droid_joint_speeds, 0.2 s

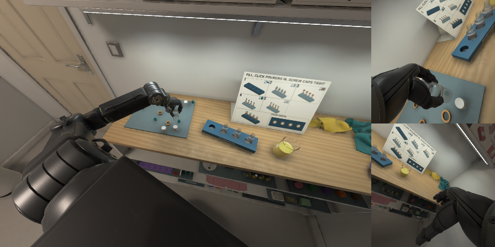R joints -65 60 93 126 90 -81 6, 308 -477 1174, 0 0 -100, 100 0 0, 81, tips 13 -10 103, 18 89 104, 3 90 105, -11 90 102, -24 88 86. L joints 8 64 -13 117 53 -63 20, 475 329 985, -1 0 -100, -98 20 1, 29, tips 13 -17 105, 20 -57 105, 6 -60 105, -9 -36 47, -18 -35 43. Torso joints 809. Base. Head 32 52. Camera 115 40 1473, 52 33 -78, 53 -85 0

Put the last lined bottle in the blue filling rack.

[0.00, 0.00, 0.00, 0.00, 0.00, 0.00, 0.00, 0.00, 0.000, 0.000, 0.000, 0.000, 0.000, 0.000, 0.000, 0.000, 0.000, 0.000, 0.000, 0.000, 0.000, 0.000, 0.000, 0.78, -0.60, -0.58, -0.25, -0.13, -0.34, -0.23, 0.83, 0.000, 0.000, 0.000, 0.000, 0.000, 0.000, 0.000, 0.000, 0.000, 0.000, 0.000, 0.000, 0.000, 0.000, 0.000, 0.000, 0.000, 0.000, 0.00, 0.00, 0.00]
